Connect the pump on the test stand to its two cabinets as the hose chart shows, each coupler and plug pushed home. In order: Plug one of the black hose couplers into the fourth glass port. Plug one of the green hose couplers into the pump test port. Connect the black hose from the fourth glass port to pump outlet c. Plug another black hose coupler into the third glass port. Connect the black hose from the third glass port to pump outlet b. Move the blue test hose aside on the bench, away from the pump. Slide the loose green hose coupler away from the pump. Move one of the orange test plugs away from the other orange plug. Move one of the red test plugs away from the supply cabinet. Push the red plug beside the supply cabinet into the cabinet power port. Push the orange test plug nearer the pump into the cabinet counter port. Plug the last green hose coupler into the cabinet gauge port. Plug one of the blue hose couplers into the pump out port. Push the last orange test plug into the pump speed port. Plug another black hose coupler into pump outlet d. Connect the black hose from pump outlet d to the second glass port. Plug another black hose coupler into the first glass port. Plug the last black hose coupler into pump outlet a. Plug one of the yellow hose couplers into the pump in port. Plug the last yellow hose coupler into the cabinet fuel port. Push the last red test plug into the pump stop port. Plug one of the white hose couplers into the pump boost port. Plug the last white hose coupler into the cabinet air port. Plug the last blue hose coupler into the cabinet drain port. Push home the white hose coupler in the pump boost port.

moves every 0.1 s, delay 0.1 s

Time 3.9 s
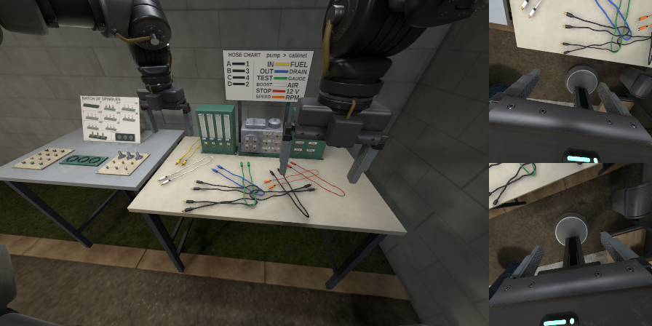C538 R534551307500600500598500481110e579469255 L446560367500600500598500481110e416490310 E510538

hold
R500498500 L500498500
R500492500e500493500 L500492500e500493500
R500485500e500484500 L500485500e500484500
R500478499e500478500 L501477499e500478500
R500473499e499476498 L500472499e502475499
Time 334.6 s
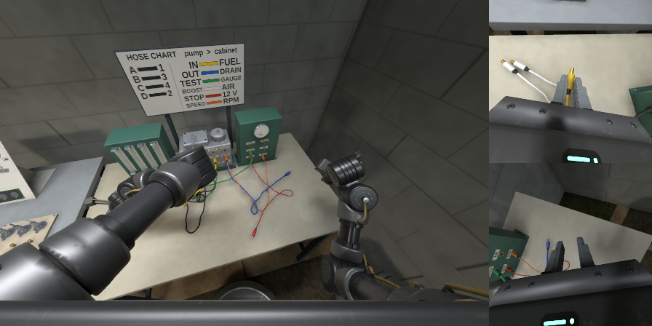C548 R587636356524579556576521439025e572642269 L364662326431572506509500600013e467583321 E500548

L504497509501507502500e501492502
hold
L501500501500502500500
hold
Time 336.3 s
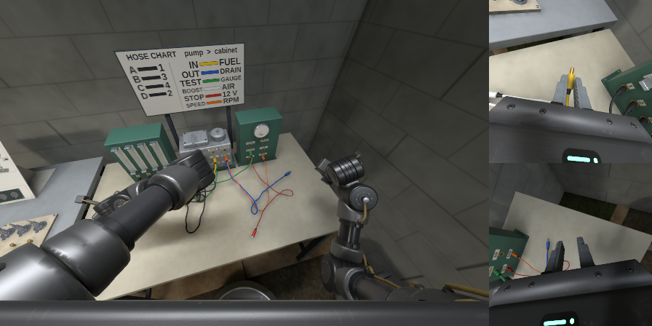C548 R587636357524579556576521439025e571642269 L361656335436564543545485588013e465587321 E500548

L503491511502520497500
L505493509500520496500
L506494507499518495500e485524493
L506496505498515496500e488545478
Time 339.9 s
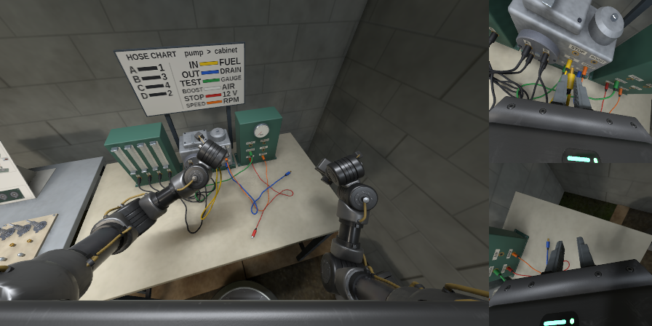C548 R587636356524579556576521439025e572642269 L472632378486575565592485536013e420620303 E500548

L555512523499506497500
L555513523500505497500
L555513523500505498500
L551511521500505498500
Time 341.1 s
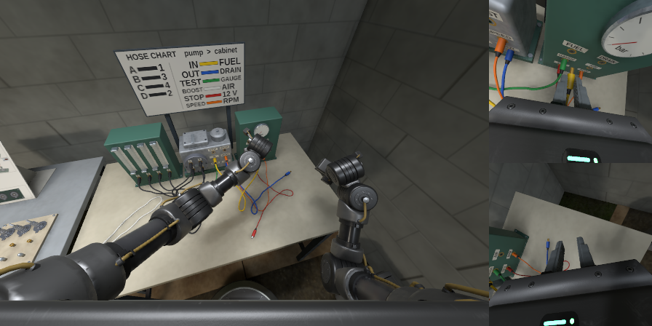C548 R587636356524579556576521439025e571642269 L516641396500576565595479524013e462613306 E500548

L498500503
L497500506
L494500509
L493500511
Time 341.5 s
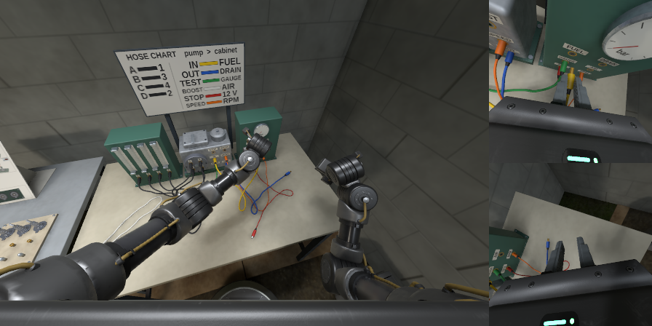C548 R587636357524579556576521439025e571642269 L515642397500576565595479524013e462613306 E500548

L492501512
L494500512499501500500
L496500510
L498500508
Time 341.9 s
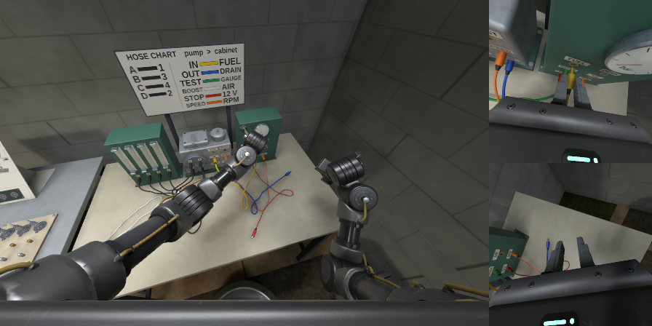C548 R587636356524579556576521439025e571642269 L512642402500577564595479524013e462611308 E500548

L498500507
L498499505
L498500504
hold
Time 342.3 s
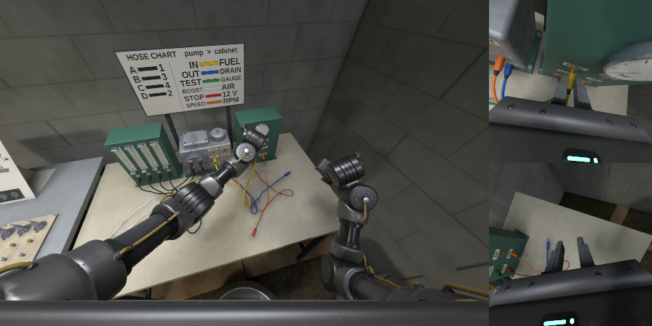C548 R587636357524579557576521439025e571642269 L512642404500577564595480524013e463609309 E500548

hold
hold
L499500504502499500500
L498501507503499500500
L496501513503499500500
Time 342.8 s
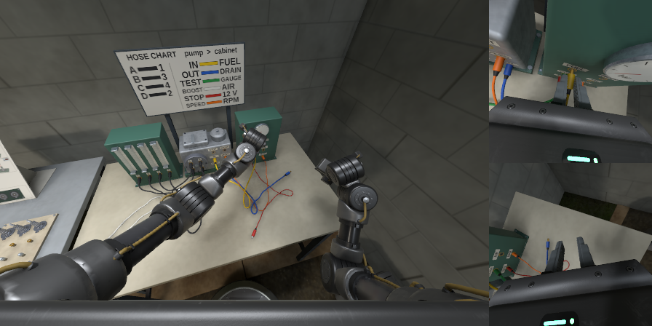C548 R587636357524579557576521439025e571642269 L512642405500576565595480524013e463609309 E500548

L495500516503500500500
L496500515
hold
hold
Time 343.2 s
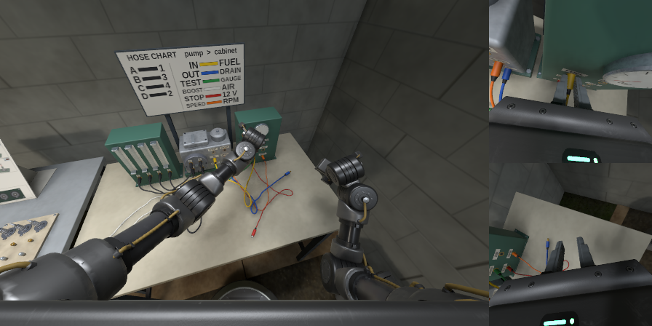C548 R587636357524579557576521439025e571642270 L511642408500576565595479524013e464607311 E500548

hold
L498500506501499500500
L499500502500500500500
L500500500499500499500
L500500498
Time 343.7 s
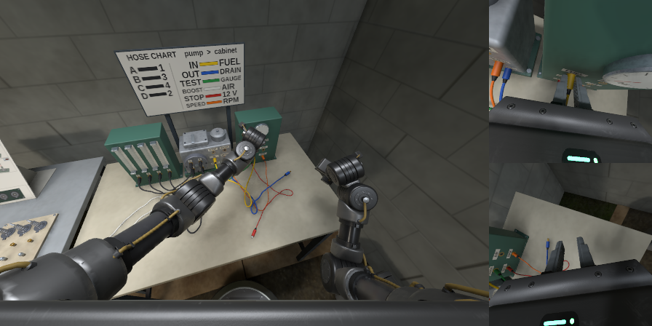C548 R587636357524579557576521439025e571642269 L511642407500576565595480524013e464607310 E500548

L500500498
hold
hold
L500500499500500500512
L500499499
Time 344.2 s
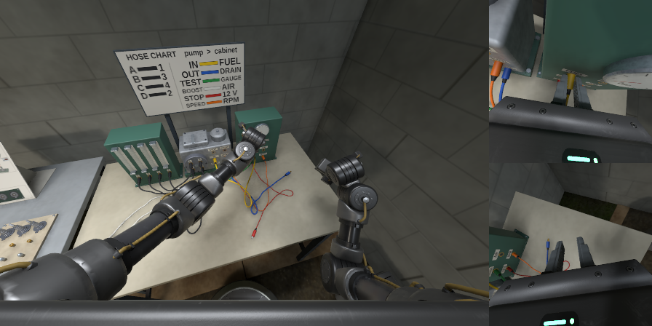C548 R587636356524579556576521439025e571642269 L511642406501576565595479524013e464608309 E500548

L500493494
L500485487
L499475480
L498469476
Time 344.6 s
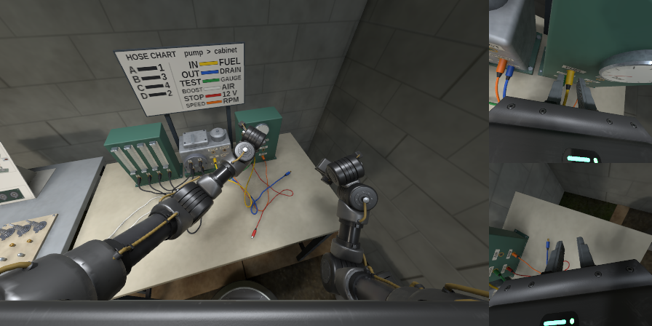C548 R587636356524579556576521439025e571642269 L511638403501576565595479524025e462609309 E500548

L499470478
L500479483
L500488491
L500496496
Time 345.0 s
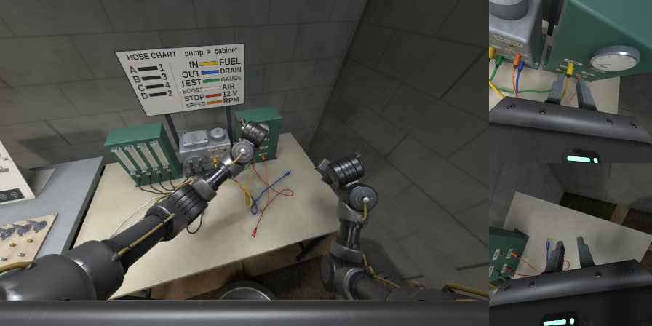C548 R587636357524579556576521439025e571642269 L511628395501576565595478524025e458612309 E500548

hold
L500500500
hold
B500500495
B500500482
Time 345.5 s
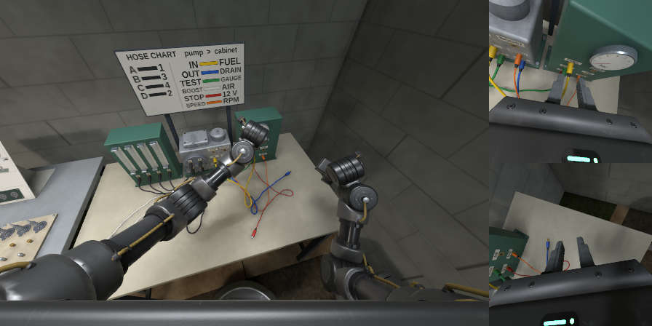C548 R587636357524579556576521439025e571642269 L511627395501576565595479524025e458611309 E500548

B500500464
R502500499 L503500499500500501500 B500500449
R503500499 B500500440
R503500499 B500500440
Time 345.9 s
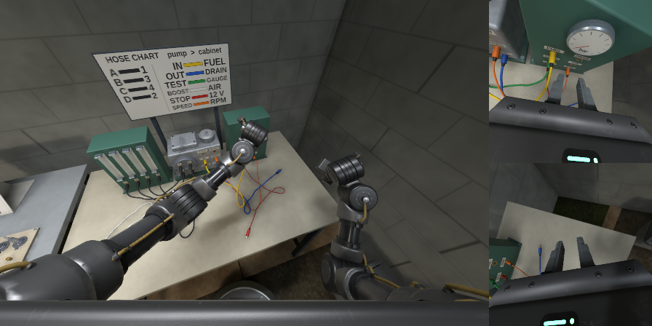C548 R587636356524579556576521439025e572642269 L511627395501576564595479524025e458611309 E500548

R500500499 L500499500 B500500447
B500500460
B500500479
R498499501 L497500500
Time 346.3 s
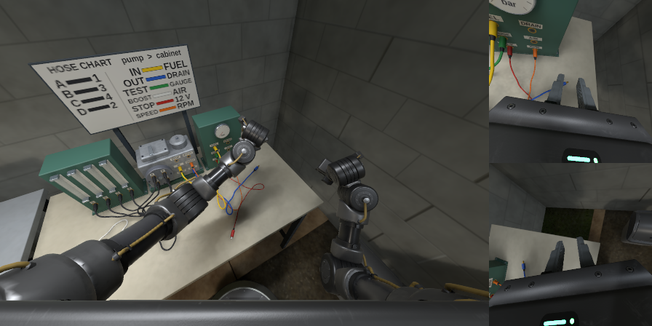C548 R587636356523579556576521439025e571642269 L511627395500576565595480524025e458611309 E500548

R497500501 L496500500
R498500501
L500500500
hold
